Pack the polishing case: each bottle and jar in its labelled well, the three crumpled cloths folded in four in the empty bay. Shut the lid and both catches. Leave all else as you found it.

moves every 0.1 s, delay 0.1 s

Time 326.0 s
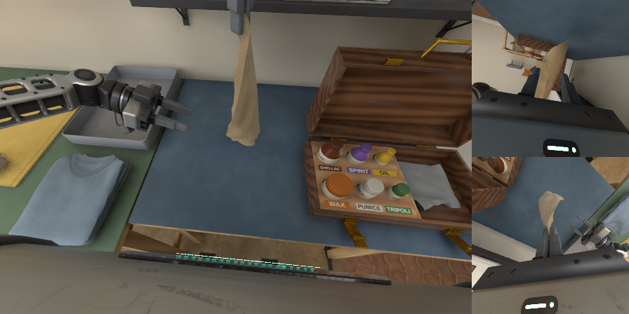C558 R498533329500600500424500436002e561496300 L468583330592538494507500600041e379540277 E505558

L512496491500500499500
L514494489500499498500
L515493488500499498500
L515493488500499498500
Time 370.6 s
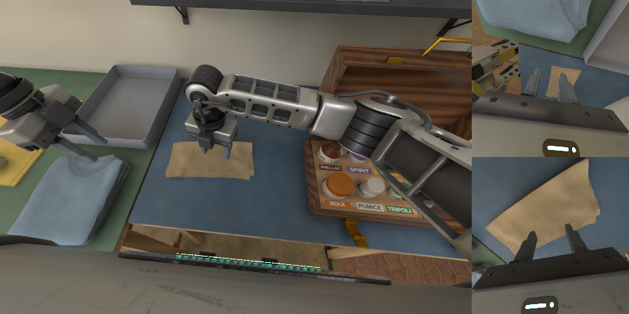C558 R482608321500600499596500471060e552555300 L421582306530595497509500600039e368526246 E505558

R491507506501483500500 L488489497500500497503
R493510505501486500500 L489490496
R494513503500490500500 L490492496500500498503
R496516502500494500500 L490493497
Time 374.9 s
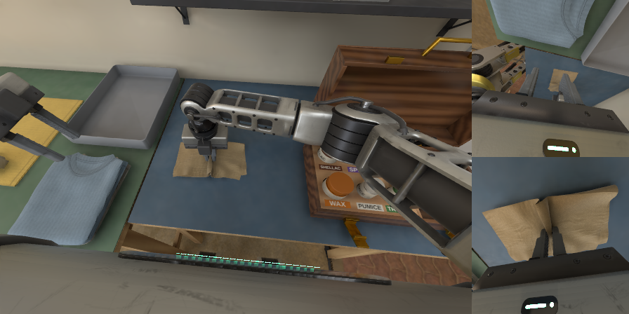C558 R477619324500600500600500499010e545557299 L412575303534594497509500600045e367525238 E505558

R500483500
R500478500
R501477500
R501475500
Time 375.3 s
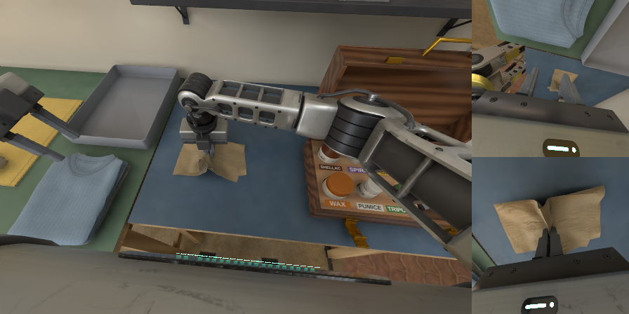C558 R478612324500600500600500499003e546554300 L412575303534594497509500600045e368525238 E505558

R500473500
R500472499
R500470498
R500469498
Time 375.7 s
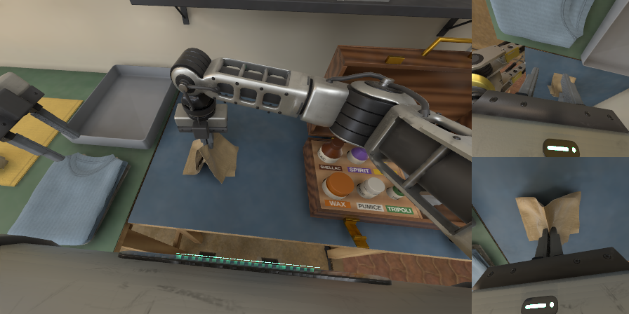C558 R478600324500600500600500499003e546549302 L412575303534594497509500600045e368525238 E505558

R499469498
R499470499
R500472499
R500480499e501485503
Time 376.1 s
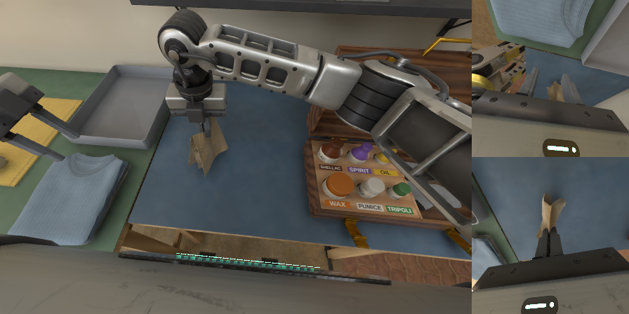C558 R478587324500600500600500499003e546542304 L412575303534594497509500600045e368525238 E505558

R500488499e501485503
R500494500
R500498500
hold
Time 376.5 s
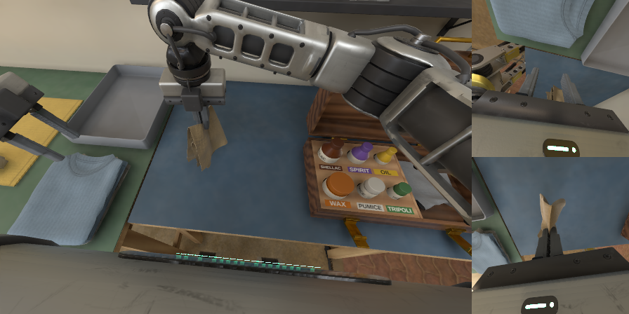C558 R478580323501600500600499499003e547536305 L412575303534594497509500600045e368525238 E505558

hold
hold
hold
hold
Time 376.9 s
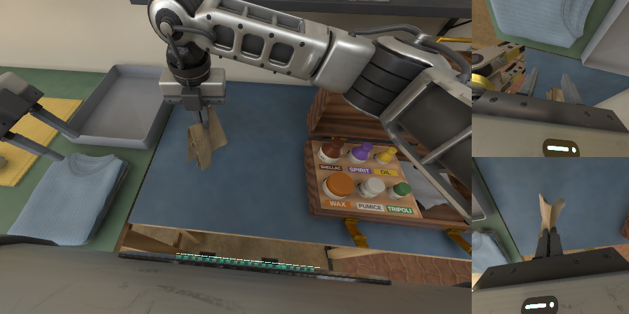C558 R478580323500600500600500499003e547536305 L412575303534594497509500600045e367525238 E505558

hold
hold
hold
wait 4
R504498499500499500500
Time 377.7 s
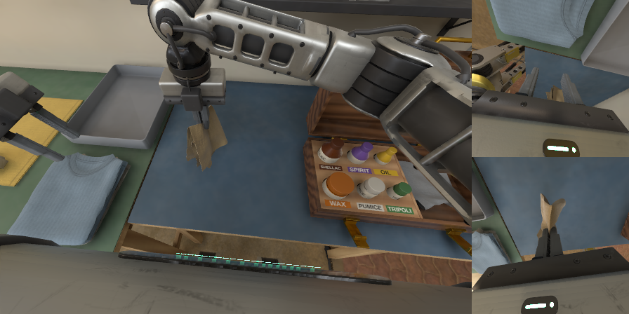C558 R478580323500600500600500499003e547536305 L412575303534594497509500600045e367525238 E505558

R510496498500497500500
R518492498500493500500e519495501
R525489496500490500500e527485502 Le501502501
R531487494500488500500e532483501
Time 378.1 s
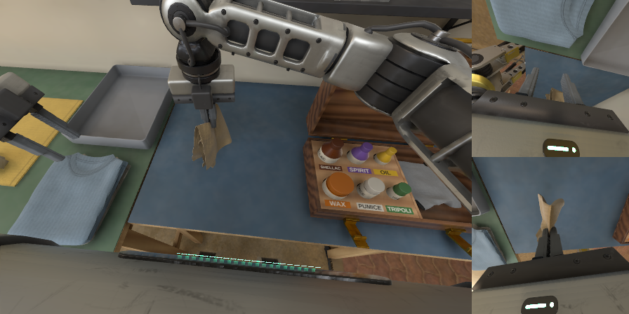C558 R484578322500600500600500506003e551536305 L412575303534594497509500600045e368525238 E505558

R535485494500487500500e537483498
R537483494500486500500e539483495
R537484493499486500500e537486493 Le500500500
R537485493499486500500
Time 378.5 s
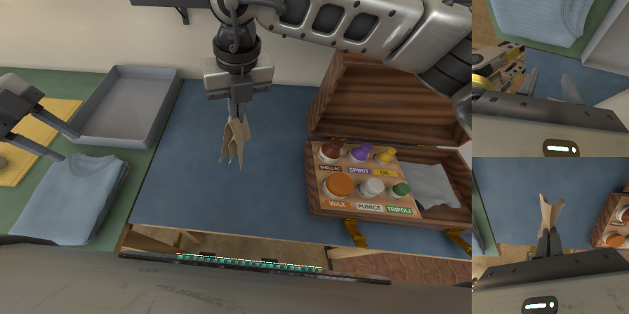C558 R499572320500600501597500526003e567529305 L412576303534594497509500600045e367526238 E505558

R537484494500486500500e535487489 Le500503500
R537483494500486500500e535482486
R537484493499486500500e534486484
R537486493499486499500
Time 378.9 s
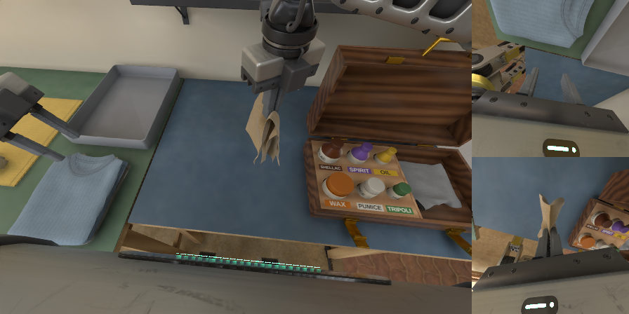C558 R515564317499600500589500546003e583522300 L412575303534594497509500600045e367526238 E505558

R537487494500485499500
R538489495500484500500e530495479
R539492495500484500500e531490475
R539496495500484500500e530493473
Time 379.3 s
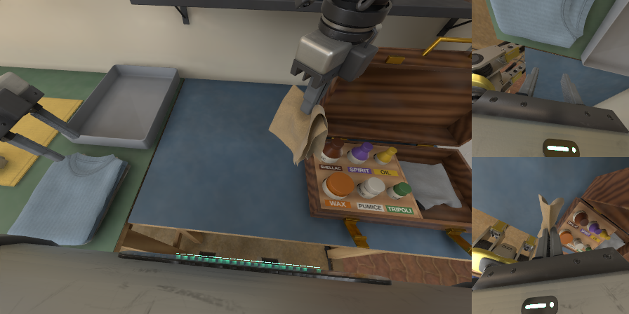C558 R532559314500600500576500565003e597519291 L412575303534594497509500600045e367526238 E505558

R540498496500483500500
R541499496499483499500
R541499496500483499500
R540499496500482500500
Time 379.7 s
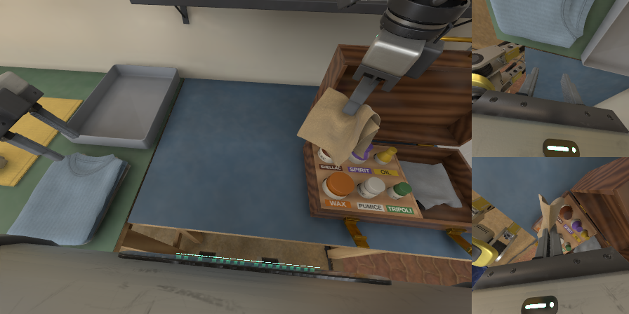C558 R550558312500600500557500582003e610518279 L412575303534594497509500600045e367526238 E505558

R541499496500482500500
R540499496500483500500
R540499497500484499500
R540501497501486499500
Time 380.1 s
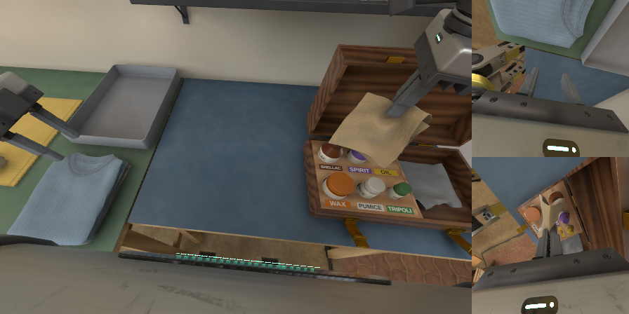C558 R568557311499600500534500594003e619521266 L412575303534594497509500600045e367526238 E505558

R539502498503489499500
R537503499505493499500
R536504499506495498500
R536505499506496498500
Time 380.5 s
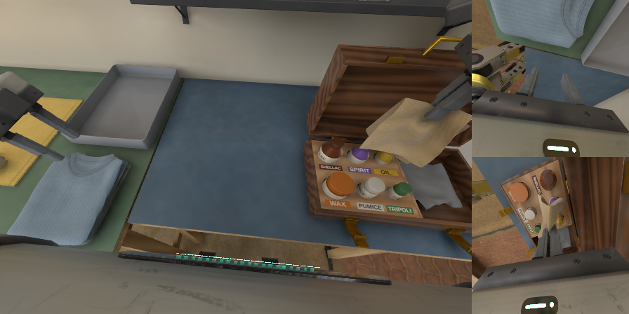C558 R585558310500600506520494598003e624523252 L412575303534594497509500600045e367526238 E505558

R536505500506497499500
R536505500507498499500
R536505500507498499500
R536504500507498498500
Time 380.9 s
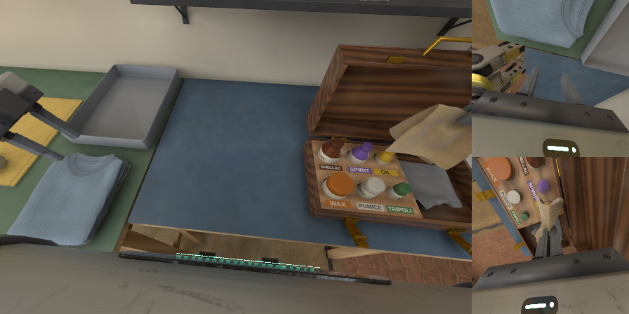C558 R601560310501599516515484598003e627524239 L412575303534594497509500600045e367526238 E505558

R535504500507498498500
R535505500507498499500
R534506500507497499500
R528509502506498499500
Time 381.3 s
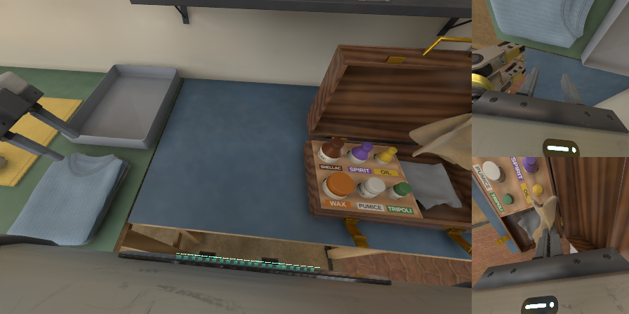C558 R616563310502597526512474596003e627524227 L412575303534594497509500600045e368526238 E505558

R521511503506499499500
R514515505506499499500
R508518507506500499500
R504520508505500499500
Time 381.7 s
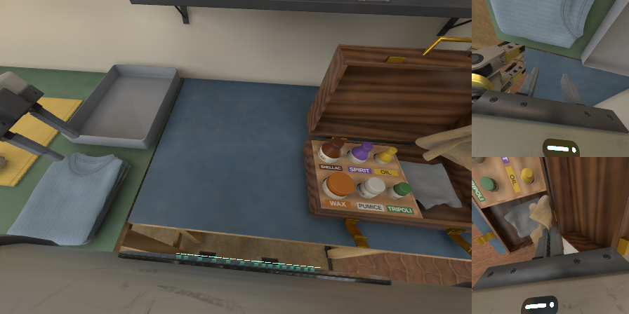C558 R625568312503594535509465593003e627524221 L412575303534594497509500600045e368526238 E505558

R502520508505500499500
R502518508505500499500
R501515506504500500500
R501511504503500500500
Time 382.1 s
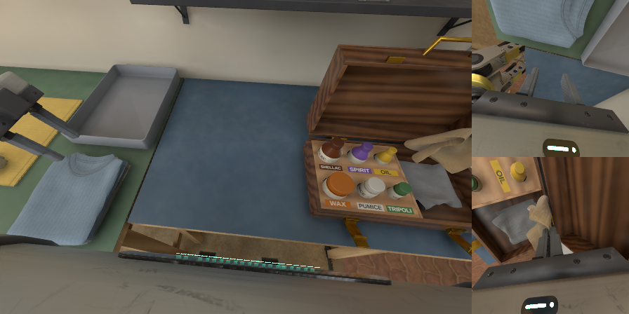C558 R626577315504591541509458591003e626524221 L412575303534594497509500600045e367526238 E505558

R501507503502500500500
hold
R500501500
hold
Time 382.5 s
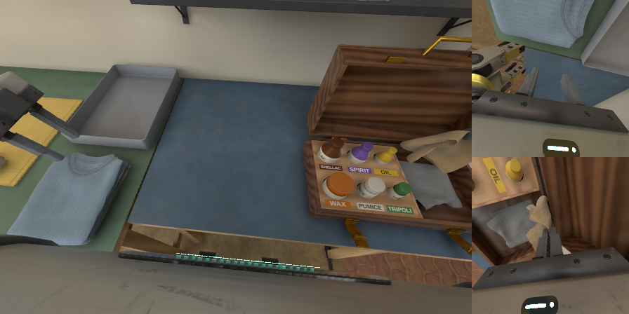C558 R626579316504590543509456590003e626524221 L412575303534594497509500600045e367526238 E505558

R500500500
hold
hold
hold
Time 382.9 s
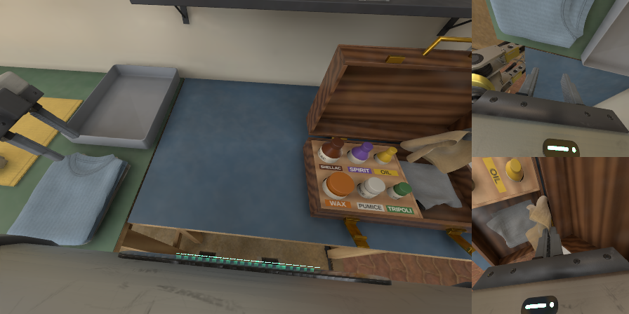C558 R626579316504590543509456590003e627524221 L412575303534594497509500600045e367526238 E505558

hold
hold
hold
hold
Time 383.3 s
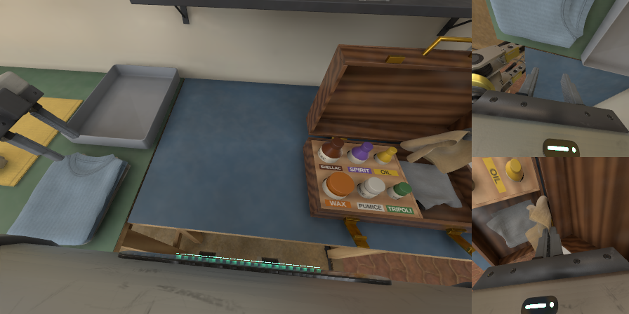C558 R626579316504590543509456590003e627524221 L412575303534594497509500600045e367526238 E505558

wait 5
R500502499501500500500
R501504498
R502505497501500500500
R502505498501500499500
R501505498501500499500
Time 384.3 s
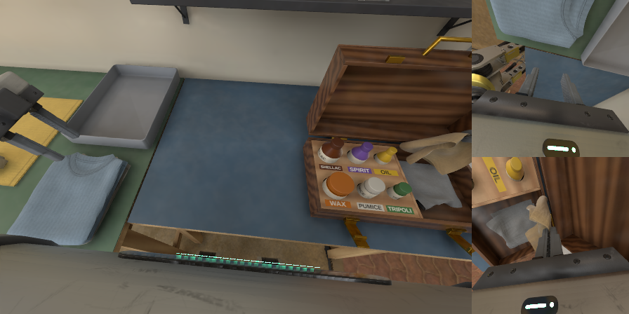C558 R626581316504589545509455589003e626523219 L412575303534594497509500600045e367526238 E505558

R501505498501500500500
R501504499502500500500
R502504502
R501504504501499500500
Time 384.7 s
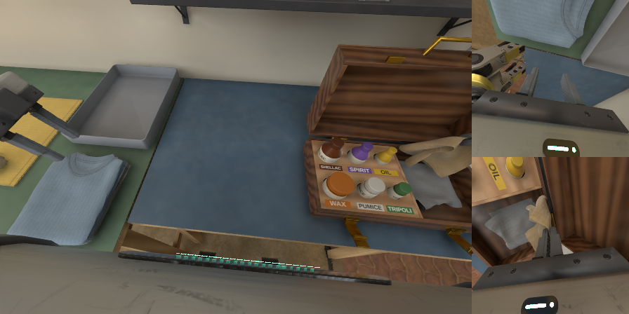C558 R627583315505588546509453588003e626523218 L412575303534594497509500600045e367526238 E505558

R501504505501499500500
R501503505501500500500
R501501505
R500501506
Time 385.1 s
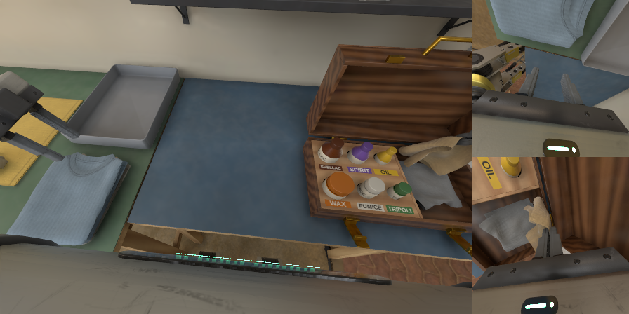C558 R627584317504588548508452587003e626523220 L412575303534594497509500600045e367526238 E505558

R500501506501500500500
R501501506
R501501505
R500501506501500499500
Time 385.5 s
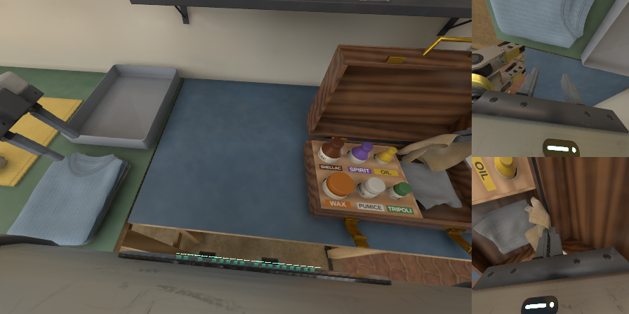C558 R628585320504587548508451587003e627524222 L412575303534594497509500600045e367526238 E505558

R500501506
R501501505501500500500
R501502505
R500504504
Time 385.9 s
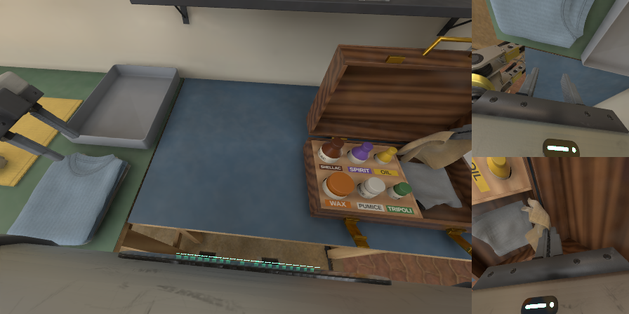C558 R628585322505587549508450586003e627524224 L412575303534594497509500600045e368526238 E505558

R500505503
R501505502
R501505501
R500505500
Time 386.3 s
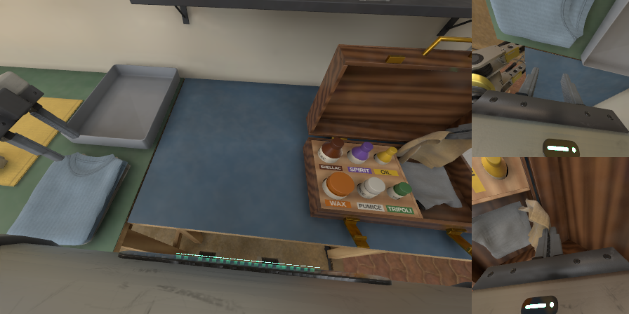C558 R628587323505587550508450586003e627525225 L412575303534594497509500600045e368526238 E505558

R500506499
R500506499
R499505498
R499503496
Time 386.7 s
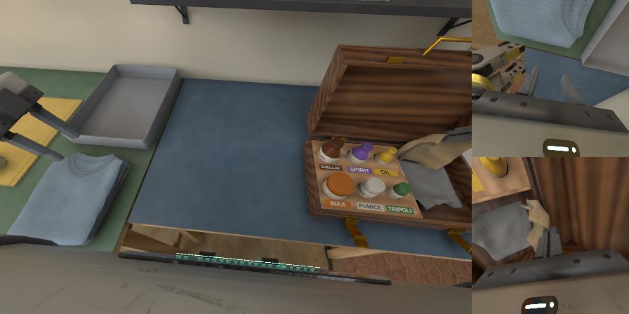C558 R628590323505587550508450586003e627525226 L412575303534594497509500600045e367526238 E505558

R500502495
R500502495
R499501495
R499501494
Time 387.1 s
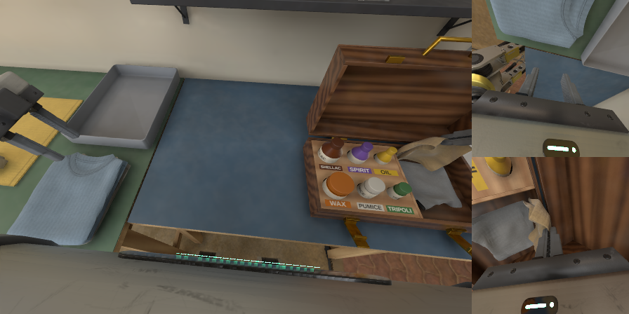C558 R628591321505587550508450586003e627525224 L412575303534594497509500600045e367526238 E505558

R499501494
R500501495
R500501495
R499501494
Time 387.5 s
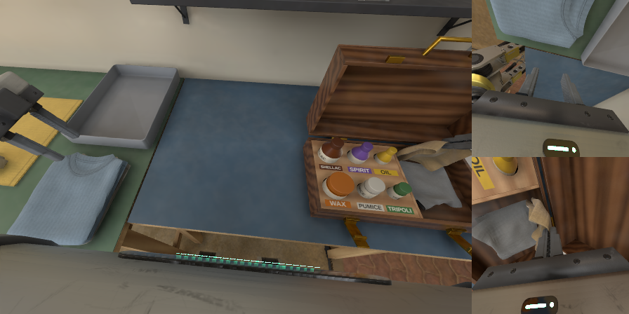C558 R628591319505587550508450586003e627524222 L412575303534594497509500600045e367526238 E505558

R499500494
R500500494
R500501494
R499501495
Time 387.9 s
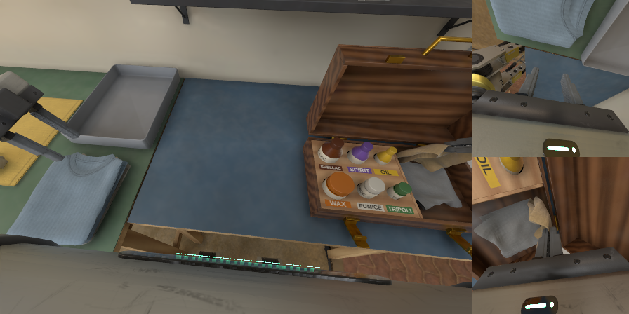C558 R627592316505587550508450586003e626523220 L412575303534594497509500600045e368526238 E505558

R499501495e499502494 Le500499500
R499501494
R500501494 L500500500
R500501495
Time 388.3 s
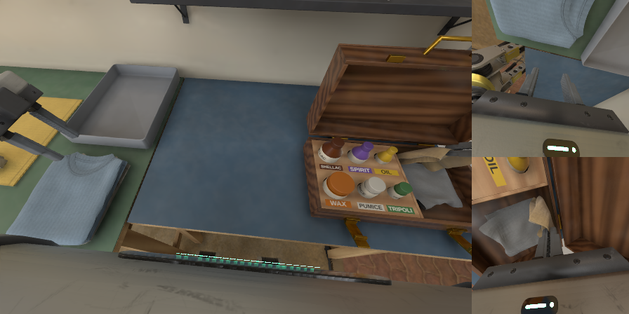C558 R627592314505587550508450586003e626523217 L412574303534594497509500600045e367526238 E505558

R499501495
R499502495
R500502494
R500502494
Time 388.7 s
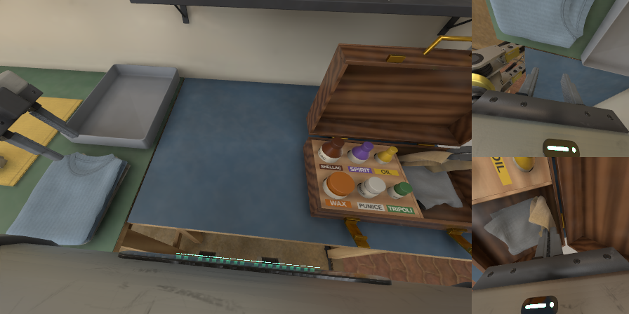C558 R627592312505587550508450586003e626522216 L412574303534594497509500600045e367526238 E505558

R499502495
R499502495
R500502495
R500502495
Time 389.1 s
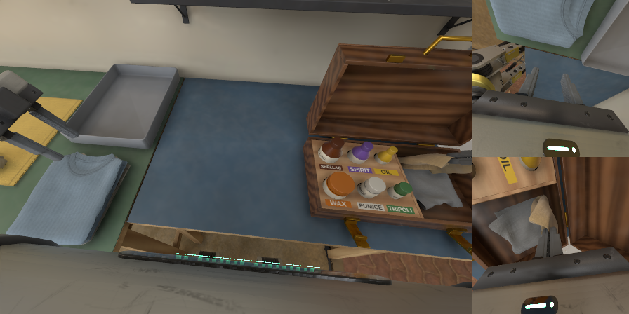C558 R627593309505587550508450586003e625522214 L412574303534594497509500600045e367526238 E505558

R499502495
R499502494
R500502494
R500502495
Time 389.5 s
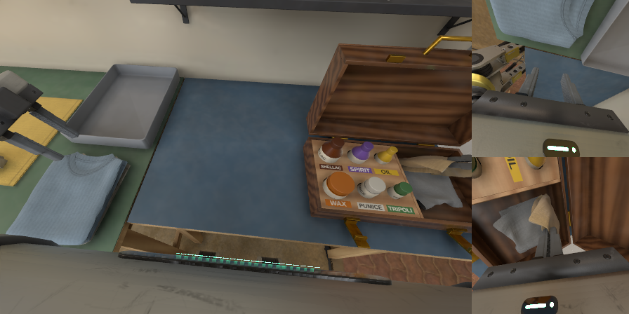C558 R626594307505587550508450586003e625521212 L412574303534594497509500600045e367526238 E505558

R499502495
R499502495
R500502495
R500502495
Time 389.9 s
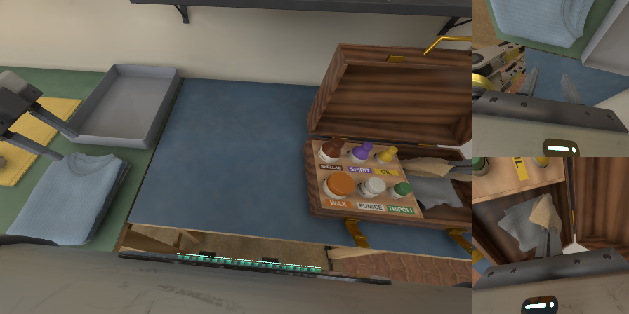C558 R626595305505587550508450586003e624520210 L412574303534594497509500600045e367526238 E505558

hold
R500501499
hold
hold
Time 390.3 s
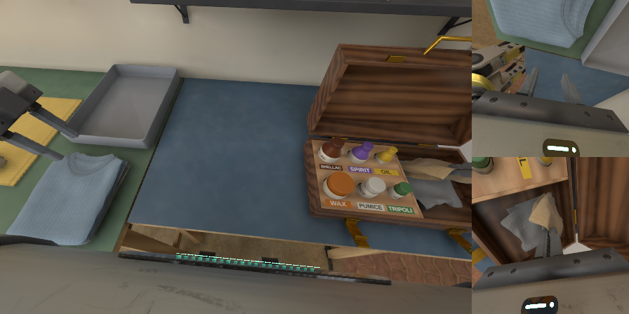C558 R626596303505587550508450586003e624520209 L412574303534594497509500600045e367526238 E505558

hold
R499501498
R499503496
R499504495
R500503496
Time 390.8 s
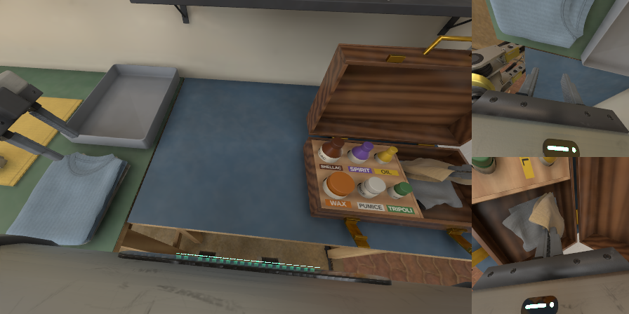C558 R626596302505587550508450586003e624520209 L412574303534594497509500600045e367526238 E505558

R500503496e499503495
R500503495e499501496
R499503496501500500500e499499498
R499504496e499499497
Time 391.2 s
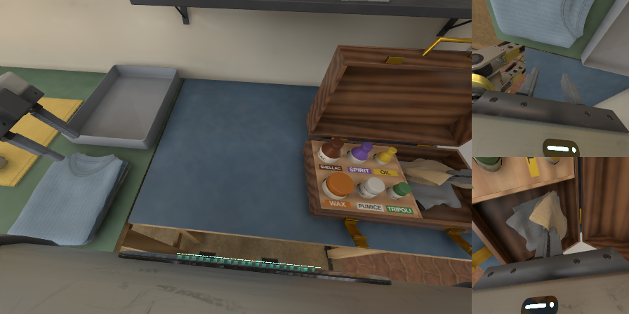C558 R626599300505587550508450586003e623521207 L412575303534594497509500600045e367526238 E505558

R500504495
R500503495
R499503496
R499503496
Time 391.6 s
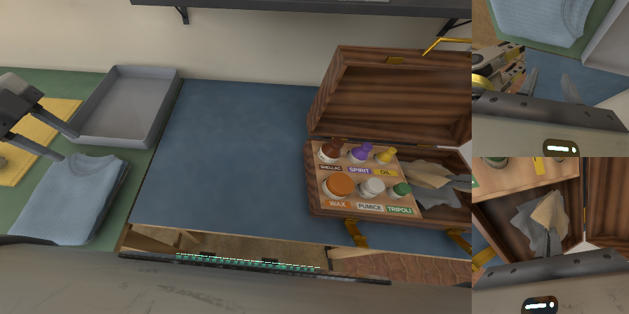C558 R626600298505586550508449586003e623520206 L412575303534594497509500600045e367526238 E505558

R499504495
R499504495
R500504496
R500504496
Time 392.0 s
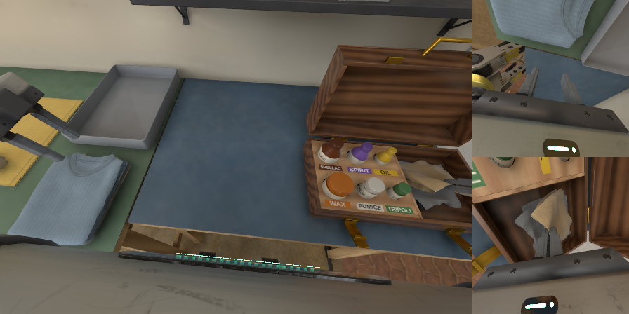C558 R625602296505586550508450586003e622520205 L412575303534594497509500600045e367526238 E505558

R500504496
R500504496
R500504496
R500504496
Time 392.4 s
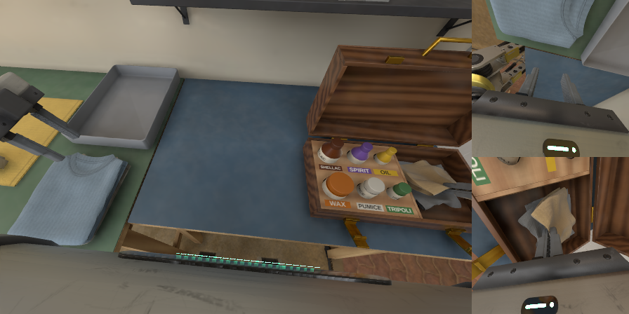C558 R625603295505586550508450586003e622520205 L412575303534594497509500600045e367526238 E505558

R499504496
R499505497
R500505497
R500505497
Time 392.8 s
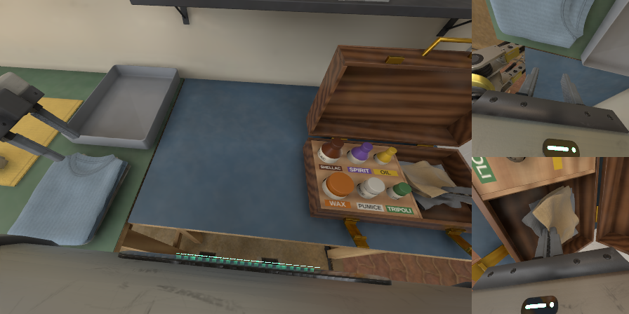C558 R625606293505586550508449586003e622519204 L412575303534594497509500600045e368526238 E505558

R500505497
R500504497
R499504497
R499505497
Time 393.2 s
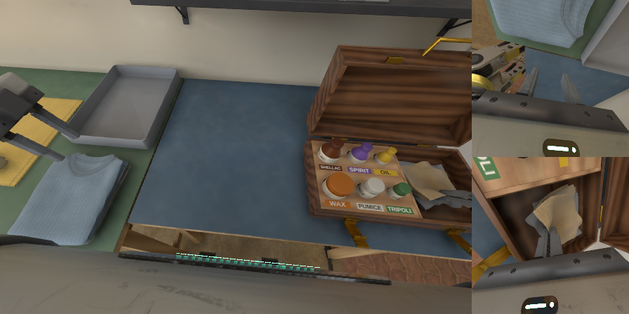C558 R625607292505586550508449586003e622519204 L412575303534594497509500600045e367526238 E505558

R499505497
R500505497
R500505497
R500505497
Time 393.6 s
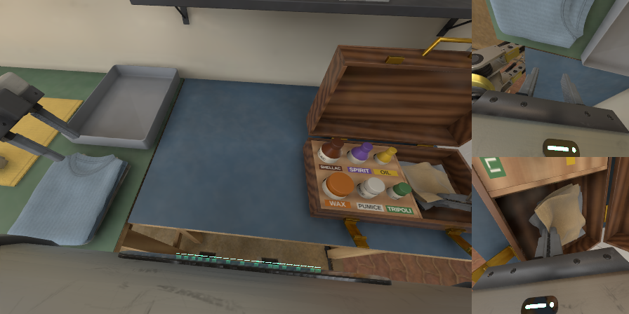C558 R625610290505586550508449586003e622519204 L412575303534594497509500600045e367526238 E505558

R500505497
R500504498
hold
R500500499
